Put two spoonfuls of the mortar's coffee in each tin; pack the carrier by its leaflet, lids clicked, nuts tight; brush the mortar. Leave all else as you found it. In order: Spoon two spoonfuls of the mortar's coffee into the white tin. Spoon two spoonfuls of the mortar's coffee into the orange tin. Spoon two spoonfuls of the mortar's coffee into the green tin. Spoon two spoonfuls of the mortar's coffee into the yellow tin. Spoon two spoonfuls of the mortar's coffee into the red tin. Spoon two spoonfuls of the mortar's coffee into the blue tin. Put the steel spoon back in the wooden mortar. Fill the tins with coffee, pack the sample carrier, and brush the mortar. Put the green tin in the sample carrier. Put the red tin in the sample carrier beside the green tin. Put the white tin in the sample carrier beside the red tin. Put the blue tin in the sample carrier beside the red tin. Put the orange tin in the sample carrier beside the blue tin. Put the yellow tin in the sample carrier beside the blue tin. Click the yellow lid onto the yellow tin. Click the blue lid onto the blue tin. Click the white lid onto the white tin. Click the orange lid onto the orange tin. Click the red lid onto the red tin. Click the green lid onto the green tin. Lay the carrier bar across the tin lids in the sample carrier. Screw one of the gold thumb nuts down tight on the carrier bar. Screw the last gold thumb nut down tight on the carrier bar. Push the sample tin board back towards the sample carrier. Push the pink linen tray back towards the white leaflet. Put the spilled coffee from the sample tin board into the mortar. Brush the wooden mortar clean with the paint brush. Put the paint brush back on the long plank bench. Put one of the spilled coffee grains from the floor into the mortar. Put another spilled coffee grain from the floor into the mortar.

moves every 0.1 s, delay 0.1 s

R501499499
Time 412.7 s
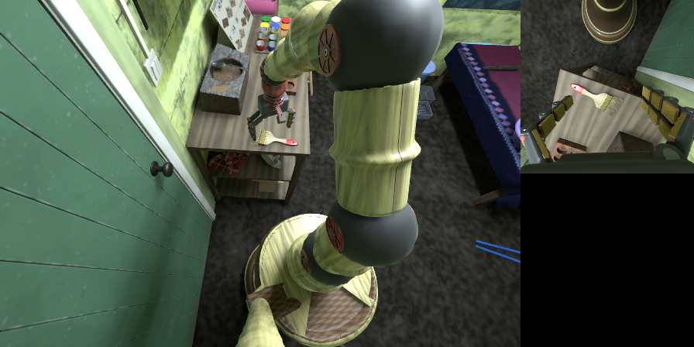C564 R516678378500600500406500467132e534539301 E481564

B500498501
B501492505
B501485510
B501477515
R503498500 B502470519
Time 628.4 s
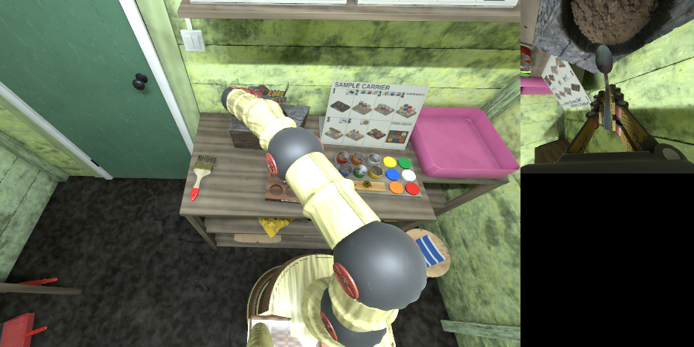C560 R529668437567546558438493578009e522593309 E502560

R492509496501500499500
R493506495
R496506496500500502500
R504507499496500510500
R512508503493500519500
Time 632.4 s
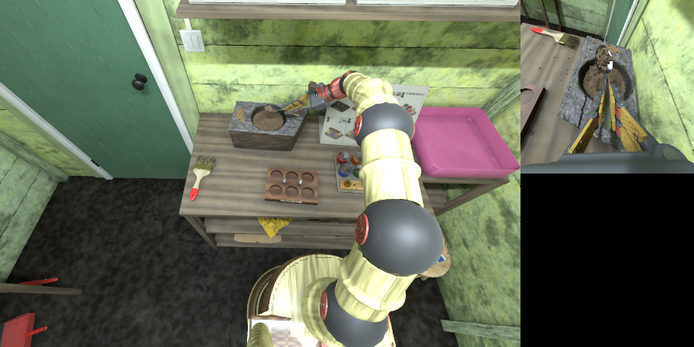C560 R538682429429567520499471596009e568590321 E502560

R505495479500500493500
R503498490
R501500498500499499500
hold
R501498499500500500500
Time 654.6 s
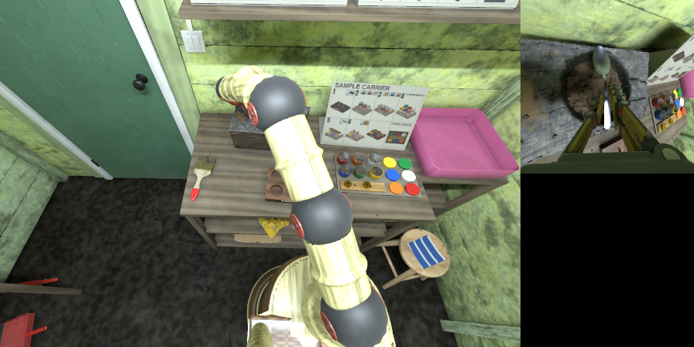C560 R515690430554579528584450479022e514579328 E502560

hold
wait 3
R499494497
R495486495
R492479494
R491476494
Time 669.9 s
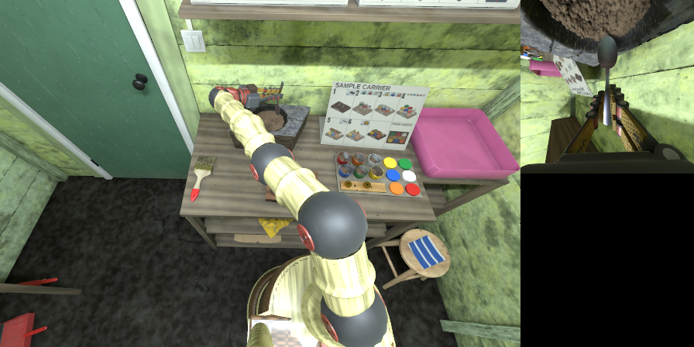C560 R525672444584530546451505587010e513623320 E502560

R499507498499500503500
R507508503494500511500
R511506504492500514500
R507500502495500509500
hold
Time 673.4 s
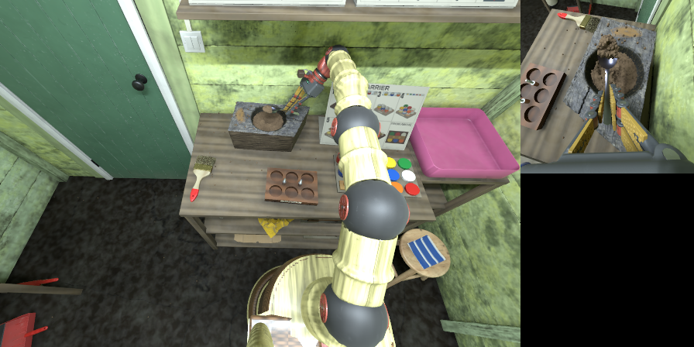C560 R538684433444582489478498598010e563606337 E502560

R507495475501500492500
R505497481500499493500
R503499490
Re500486509
R501499499500500500500
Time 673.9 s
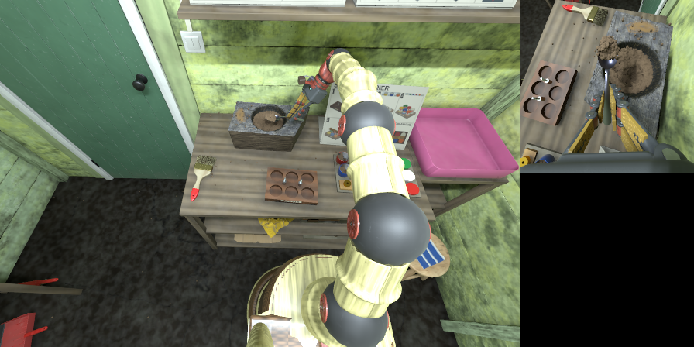C560 R541683423453587490479499598010e562595329 E502560

hold
hold
R501497498
hold
R501498500
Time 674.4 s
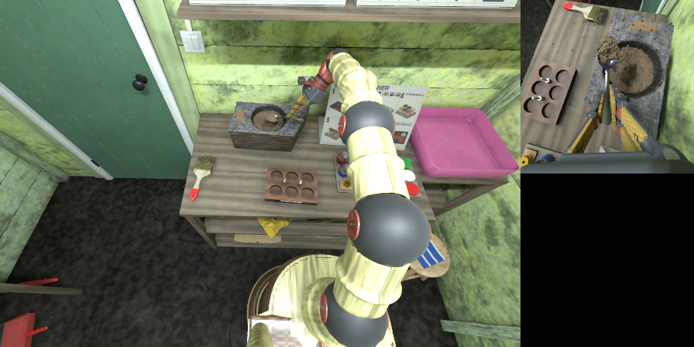C560 R541683423453588490479499598010e562594328 E502560

hold
R500498499
hold
hold
R506498497500500499500
R512498495500500498500
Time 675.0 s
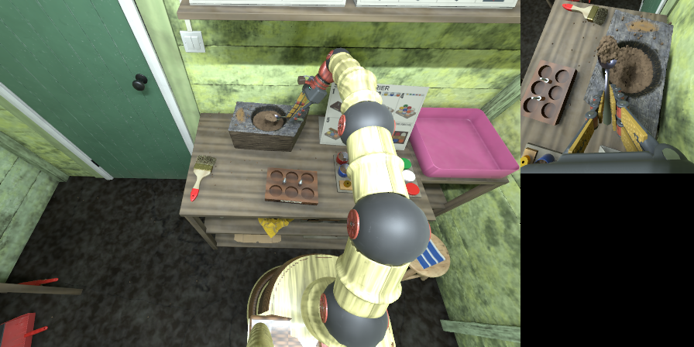C560 R542683423453588490479500598010e562594328 E502560

R518497493501500496500
R521496492501500495500
R519496492501500496500
R513497494501500497500
R507498497
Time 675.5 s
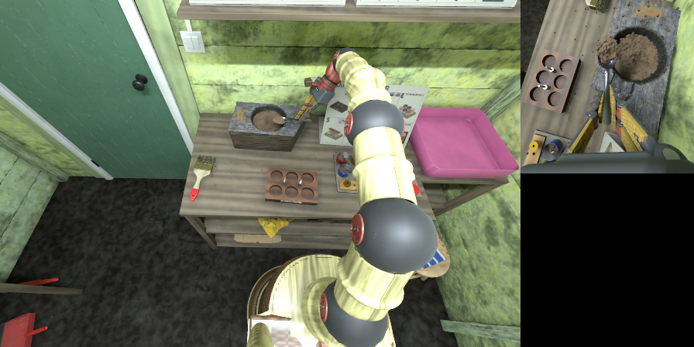C560 R551682420459591492479499598010e564590324 E502560

hold
hold
hold
R500498498500500500500
hold
R498498502500500499500
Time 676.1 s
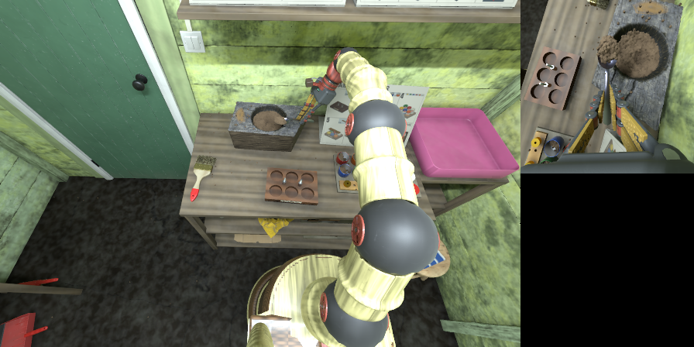C560 R551682420460591492479500598010e564590324 E502560

R494499508500500498500
R490501515501500496500
R485502521501500495500
R483502524502500494500
R483502524502500494500
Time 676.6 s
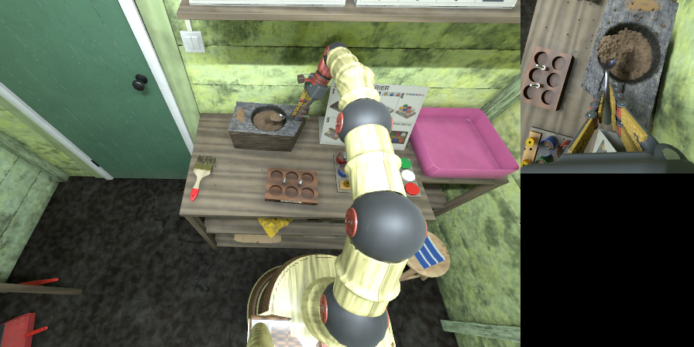C560 R545684429468594492479501598010e559595331 E502560

R485500521502500493500
R487497517503500490500
R491495511504501486500
R494492504504501483500
R496491500504500482500
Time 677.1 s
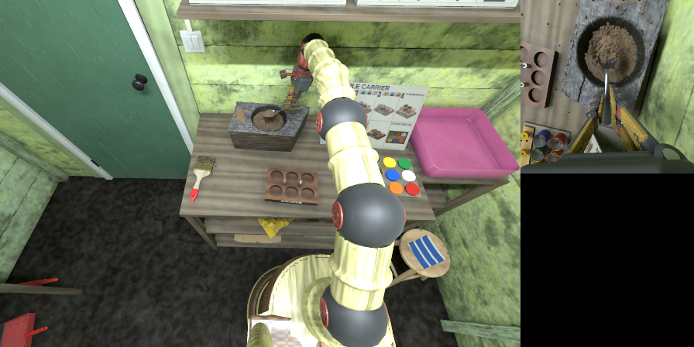C560 R539683437489599497480501598010e549598335 E502560

R497490500504499481500
R497490500503500481500
R496491500503500482500
R495491499503500483500
R494489497503500484500
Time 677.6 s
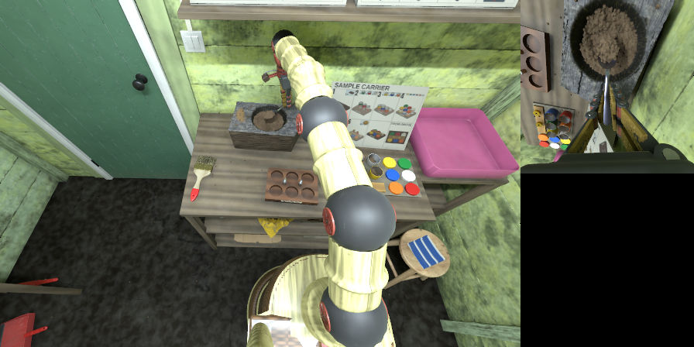C560 R537679439523597503480502598010e537596333 E502560

R494489496503500486500
R494490496502500487500
R497492497501500491500
R499496498501500496500
hold
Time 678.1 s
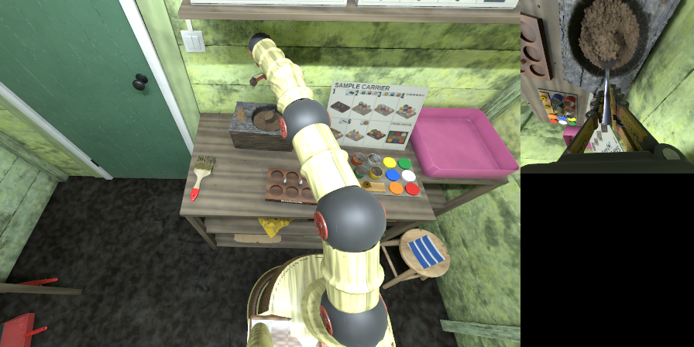C560 R534675438541591506480503598010e530596332 E502560

hold
hold
hold
hold
R501499497
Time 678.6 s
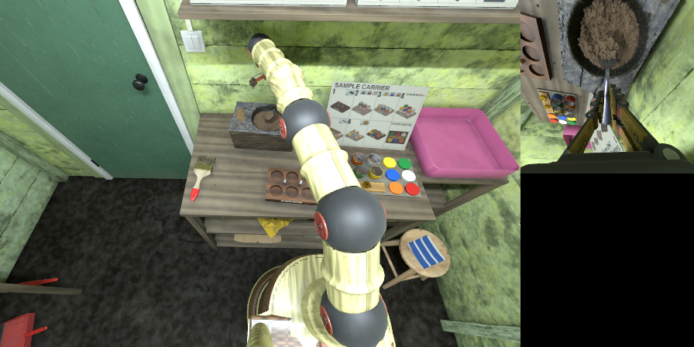C560 R534675438541591506480502598010e530596332 E502560

hold
hold
hold
Re498515507
hold
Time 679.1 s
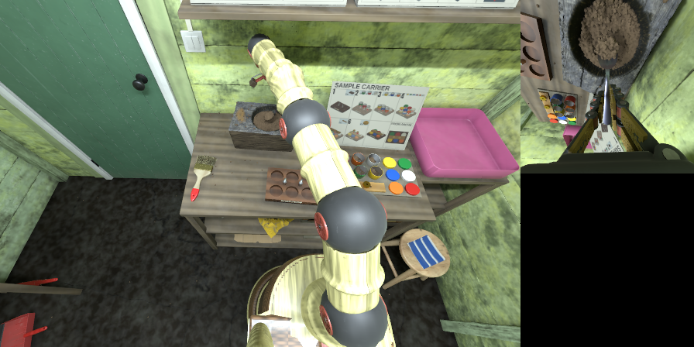C560 R534675438541591506480503598010e530597332 E502560

hold
hold
hold
R501498498
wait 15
R499496498500500497500
R497493498501500494500
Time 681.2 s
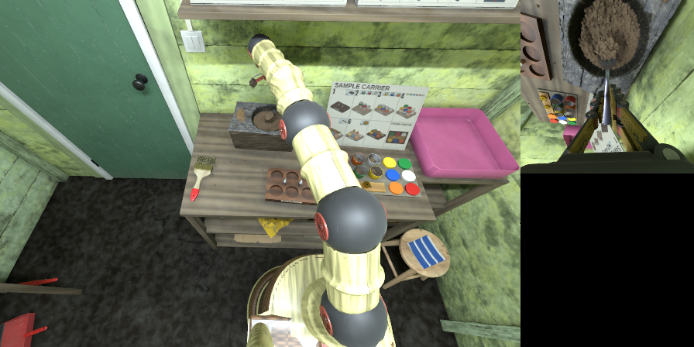C560 R534675438542590506480503598010e529597332 E502560

R496492498501500493500
R497492498501500494500
R499495498501500496500
R501498498
hold
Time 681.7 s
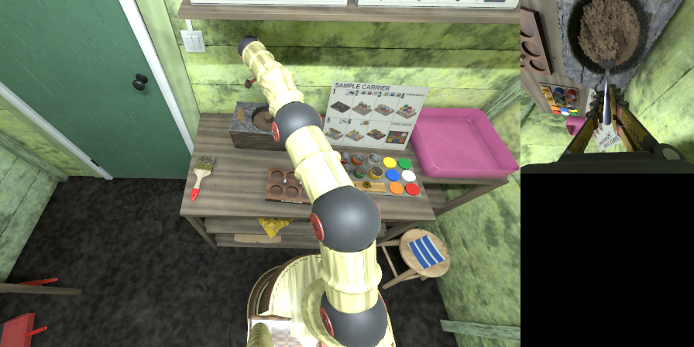C560 R532673438550586507481503598010e526598332 E502560

hold
hold
hold
hold
hold
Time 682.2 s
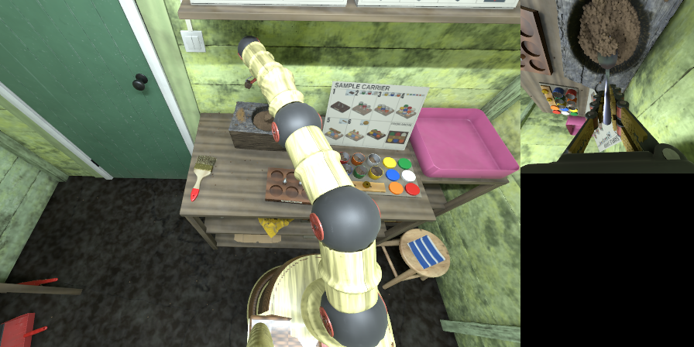C560 R532673438550586507481503598010e526598332 E502560

hold
hold
hold
hold
hold
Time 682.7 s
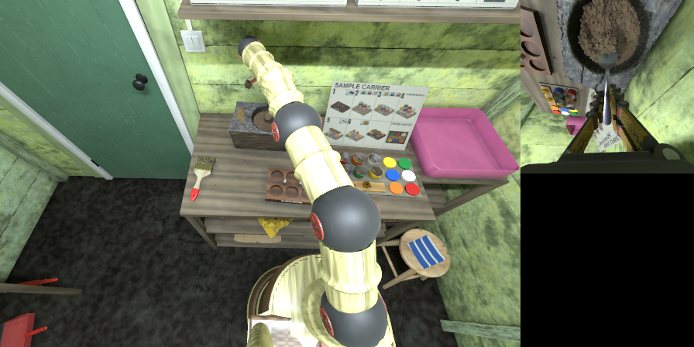C560 R532673438550586507481503598010e526598332 E502560

hold
hold
hold
hold
hold
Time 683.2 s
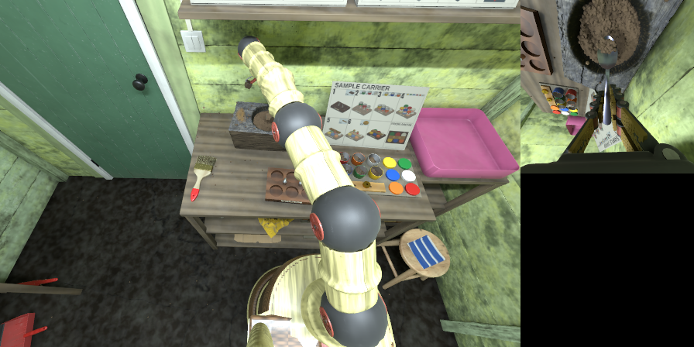C560 R532673438550586507481503598010e526598332 E502560

hold
hold
hold
hold
hold
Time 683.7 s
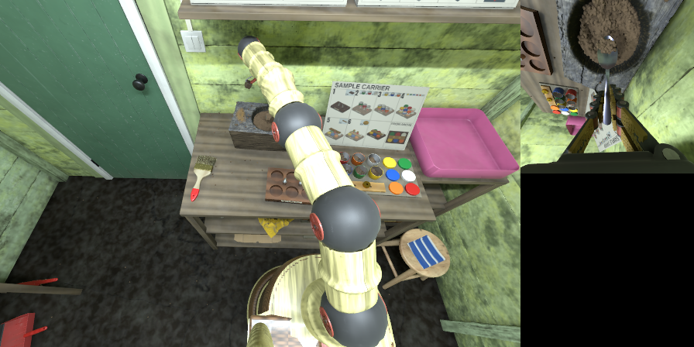C560 R532673438550586507481503598010e526598332 E502560

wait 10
R500497498501500498500
R498496498501500496500
R497495497501499495500
R498495498501499495500
R499496498
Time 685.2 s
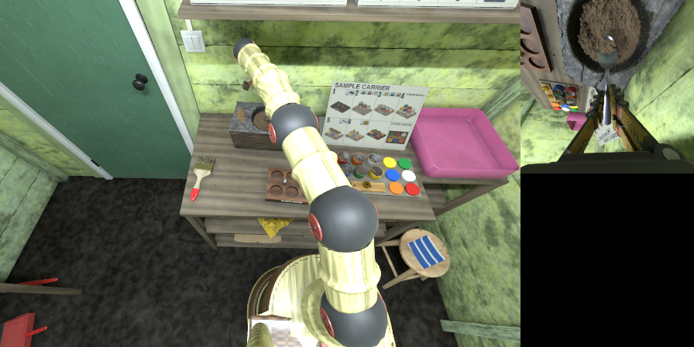C560 R531672438556582509480503598010e524599331 E502560

Re496513507
hold
R502499498500500501500
R505502499499500507500
R509506500497500514500
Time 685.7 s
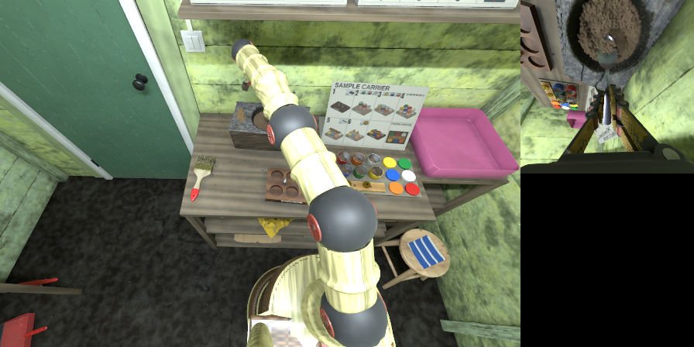C560 R531673438554584508480503598010e525599331 E502560

R513508500496500520500
R515510500496500523500
R515511501496501524500e531506510
R513510501496501524500e531511512
R510511501496500524500e530513513
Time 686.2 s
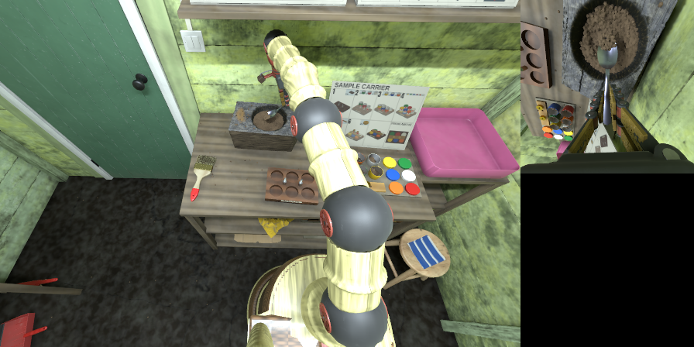C560 R537679439516599501480503598010e540597334 E502560

R508509501497500524500e530514514
R506508499497500524500e530517514
R504507497496500524500e529521515
R501503495496500524500e528522514
R500500494496500524500e527523513
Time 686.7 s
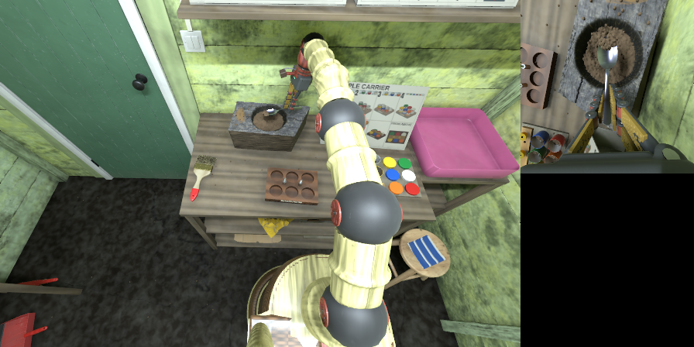C560 R539684438473596494479500598010e554602338 E502560

R498498492496500524500e526524512
R498496490496500524500e524524510
R500496486497500517500e517514503
R503496481499500509500e510501497
R505494476500500500500e502487489
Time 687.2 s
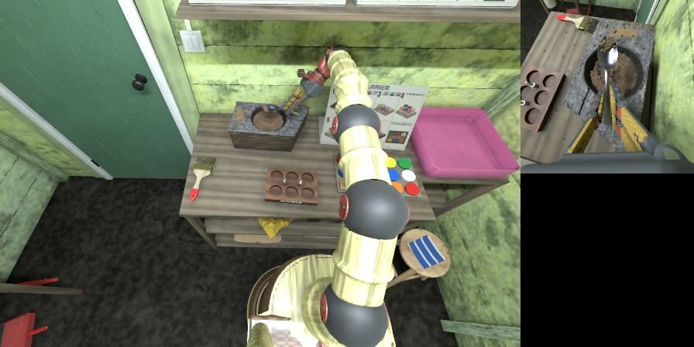C560 R538684432443581489479498598010e564605336 E502560

R506495473501500494500e496481485
R506495476501499492500e494482486
R505497481500499493500e495489492
R503498491500500496500e497498499
Re499505504
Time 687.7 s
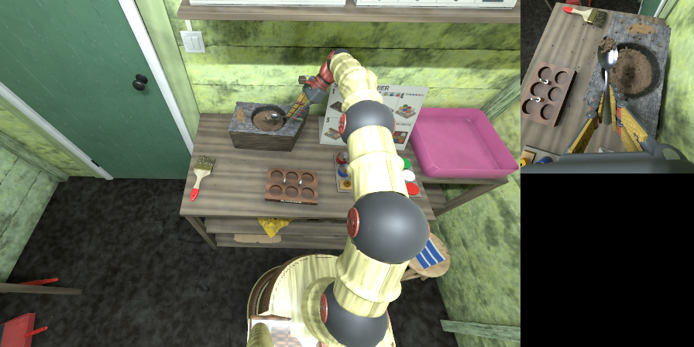C560 R541683423452587491479499598010e562594329 E502560

R501499499
hold
hold
hold
hold
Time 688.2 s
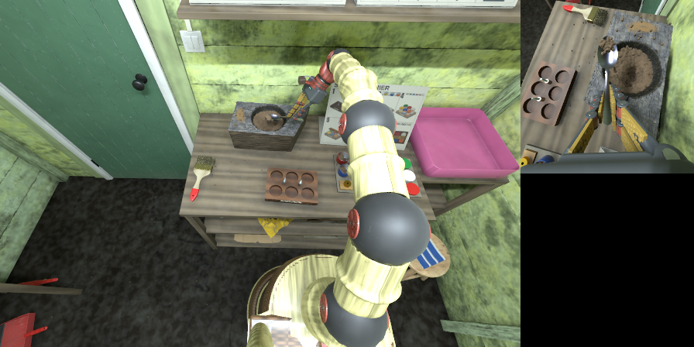C560 R541683423452587490479499598010e562594328 E502560

R500497499
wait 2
R501498498
hold
R504499497
R510500496
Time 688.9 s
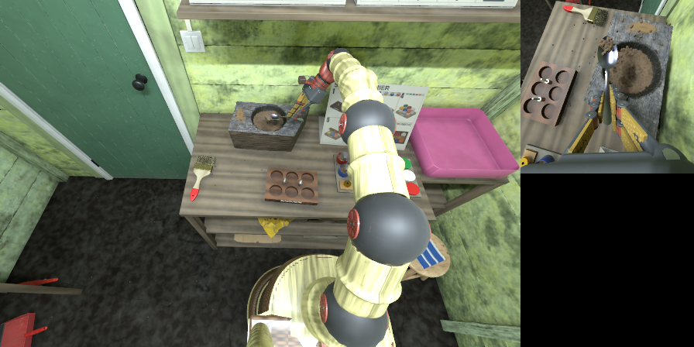C560 R541682423452587490479499598010e562593328 E502560

R521501493500500499500
R534502489501500497500
R546504486501500496500
R555505483501500496500
R560507482501500495500
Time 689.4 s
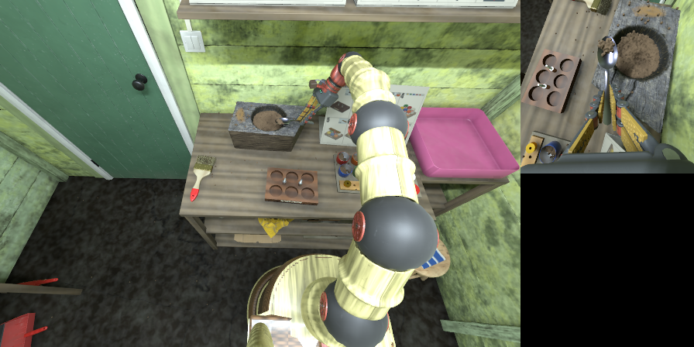C560 R558685418455589491479499598010e570591324 E502560

R561508481500500495500
R560510481500500495500
R559511482501500495500
R558513482501499494500
R558515481500499494500
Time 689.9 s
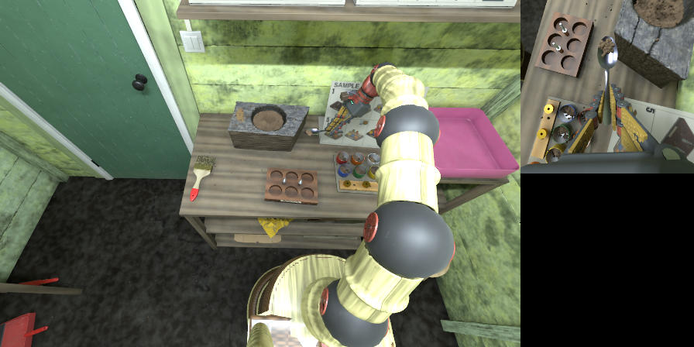C560 R591691408463592493479499598010e582591320 E502560

R558516482500500494500
R557518483501500495500
R557520483501500495500
R556521482501500495500
R552519483501500495500
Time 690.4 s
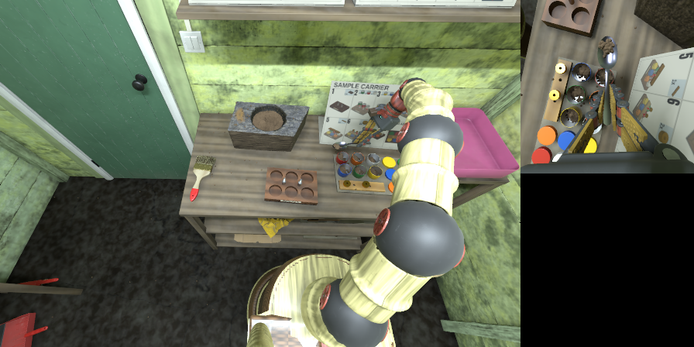C560 R619700400470595494479500598010e593595318 E502560

R546516486501500495500
R534512489501500496500
R522507492500500497500
R511502496500500497500
hold
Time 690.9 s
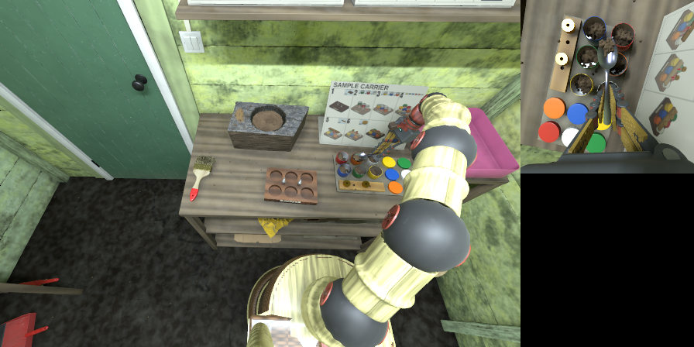C560 R641709392476597494479500598010e602601316 E502560

R499498499
hold
hold
hold
hold
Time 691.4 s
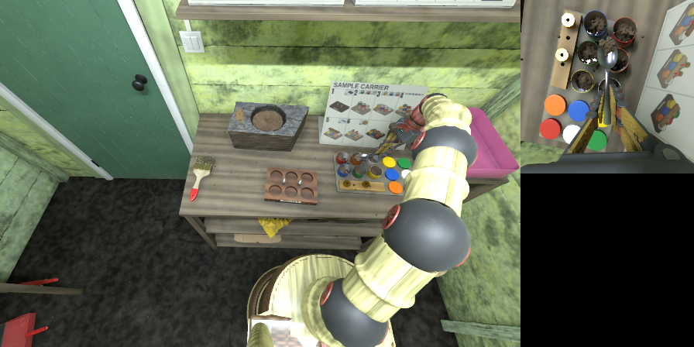C560 R642710392477597495479501598010e602600316 E502560

R497498500
hold
hold
hold
R502498492501500499500
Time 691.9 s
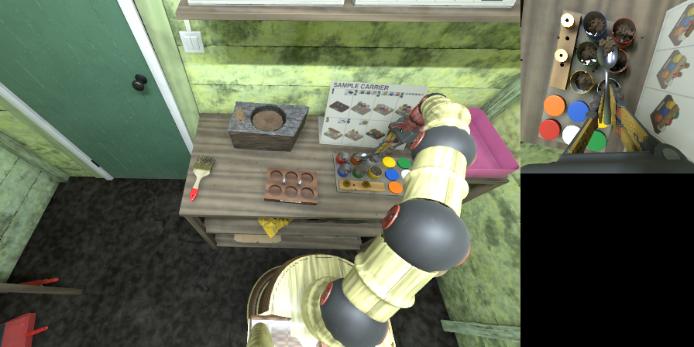C560 R642710393477597495479501598010e602600317 E502560

R504498485501500497500
R506497479501500495500
R506496476501500493500
R505496479502500491500
R502496485502500488500
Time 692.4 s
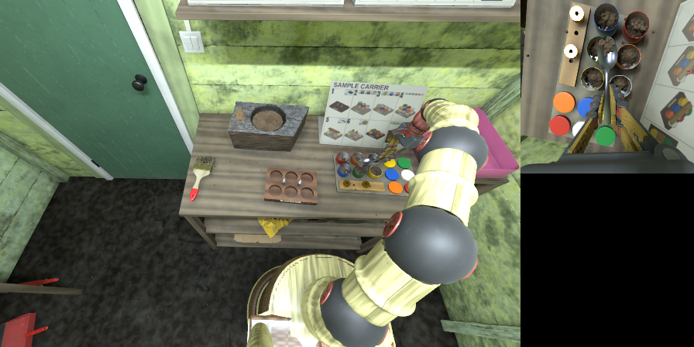C560 R644709385484599496479500598010e600594310 E502560

R497494492502500485500
R493493497502500483500
R491491498503500482500
R491489498503500481500
R491487498503500481500
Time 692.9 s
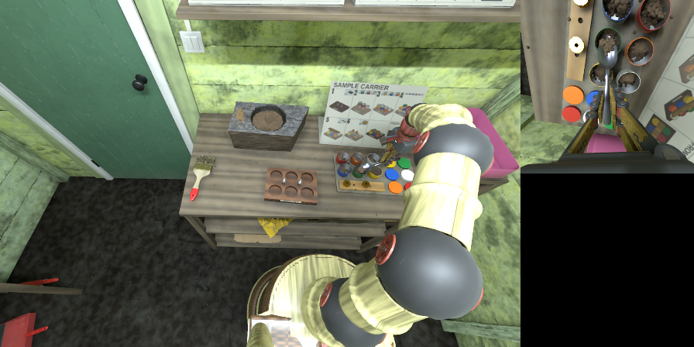C560 R643707381512599501479501598010e588584303 E502560

R490487498503500482500
R489487497503501482500
R489487497503501483500
R488487497502500483500
R488487498502500483500
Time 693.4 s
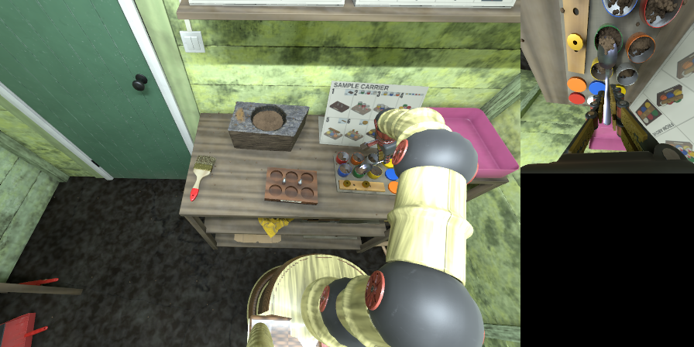C560 R638700380547588507480502598010e571580294 E502560

R488488498503500484500
R488488497503500484500
R489488497502501485500
R489488498502500486500e488506501
R491488498502500488500
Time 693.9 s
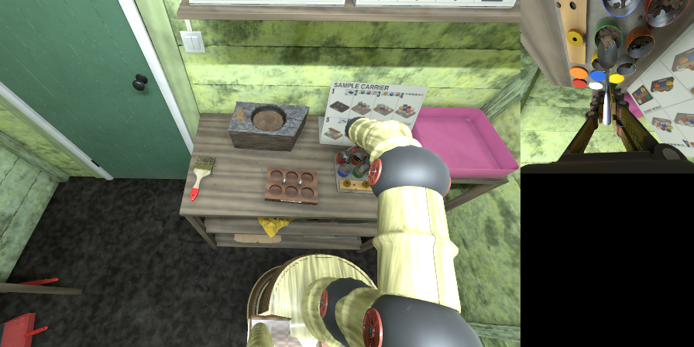C560 R632694380571570511481503598010e563583290 E502560

R492488497502500490500
R493490496502500491500
R494490497502500492500
R496494498
Re500490516
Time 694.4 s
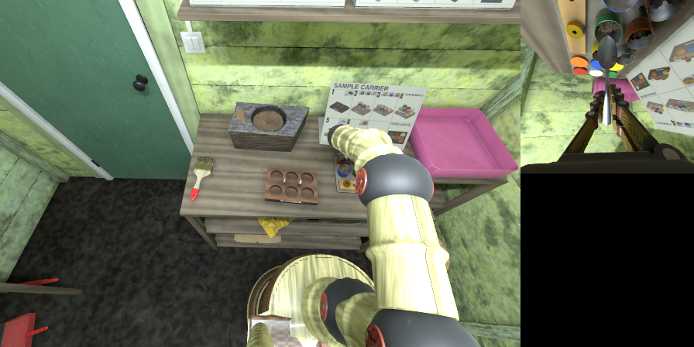C560 R628690379582556514481503598010e559586288 E502560

Re502489516
R501499499500500499500
hold
R500497499500500500500
hold
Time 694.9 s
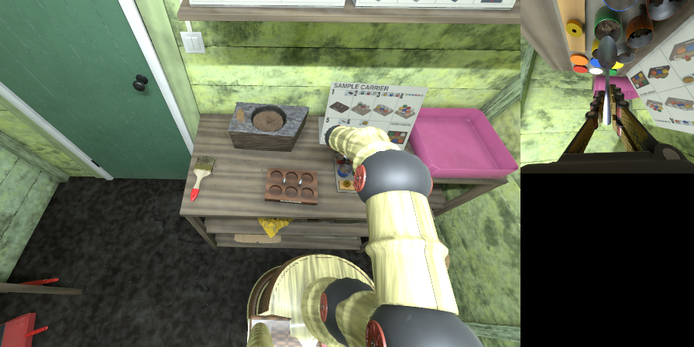C560 R628690379582555513482503598010e559584290 E502560

Re501495511
hold
hold
hold
hold
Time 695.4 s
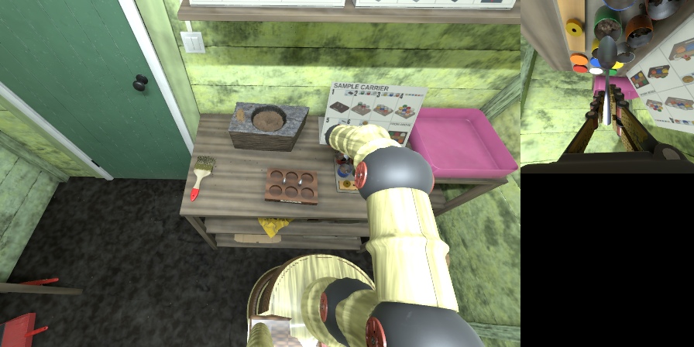C560 R628690379582555513482504598010e559583290 E502560

R501499498
hold
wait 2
R500490499
R499482498499499501500
R492481495496495504500
